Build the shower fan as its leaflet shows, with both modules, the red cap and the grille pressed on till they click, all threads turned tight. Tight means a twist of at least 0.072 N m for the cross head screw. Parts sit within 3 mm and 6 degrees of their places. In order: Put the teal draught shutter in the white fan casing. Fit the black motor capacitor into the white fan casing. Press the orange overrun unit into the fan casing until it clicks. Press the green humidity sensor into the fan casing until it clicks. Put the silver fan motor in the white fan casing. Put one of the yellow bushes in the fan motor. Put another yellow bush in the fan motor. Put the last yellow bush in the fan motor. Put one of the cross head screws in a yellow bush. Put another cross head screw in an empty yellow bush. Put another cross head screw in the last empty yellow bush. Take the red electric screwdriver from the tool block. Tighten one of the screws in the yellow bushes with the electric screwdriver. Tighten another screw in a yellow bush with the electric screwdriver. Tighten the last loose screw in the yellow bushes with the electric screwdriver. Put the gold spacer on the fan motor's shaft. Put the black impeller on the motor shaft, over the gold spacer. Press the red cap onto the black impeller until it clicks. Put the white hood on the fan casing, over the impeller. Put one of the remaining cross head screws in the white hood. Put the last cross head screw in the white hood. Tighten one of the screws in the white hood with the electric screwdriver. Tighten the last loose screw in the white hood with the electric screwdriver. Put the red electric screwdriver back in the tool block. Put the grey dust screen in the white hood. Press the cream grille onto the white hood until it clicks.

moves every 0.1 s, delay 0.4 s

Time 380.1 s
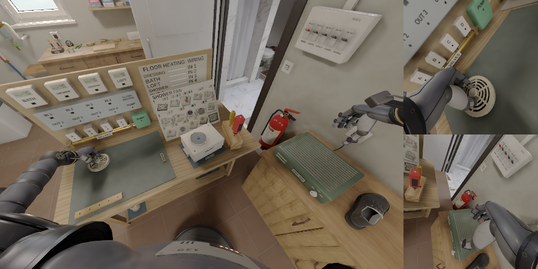C550 R613584322499600500528500596061t516509624i521585625m504585625r487585622l473587609e638552225 L351671346500600500504500400012t515472625i515434626m506457574r490460566l479461559e375597251 E508550

Lm500500497r500500497l501499498
Lm500500497r500500497l500500498
hold
Lm500500497r500499497l500500498
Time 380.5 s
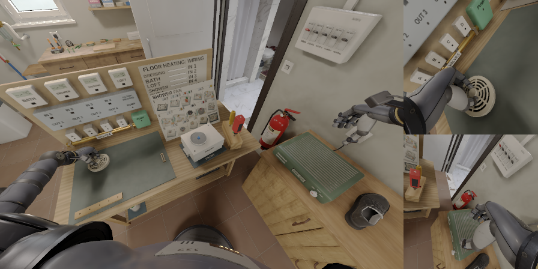C550 R613584322499600500528500596061t516509624i521585625m504585625r487585622l473587609e638552225 L351671346500600500504500400010t515471624i515436625m506457571r490460563l479461557e375597251 E508550

L502495500
L506487501m500500497r500499498l500499498
L517483503
L532485506500502500500m500499498r500499498l500499498
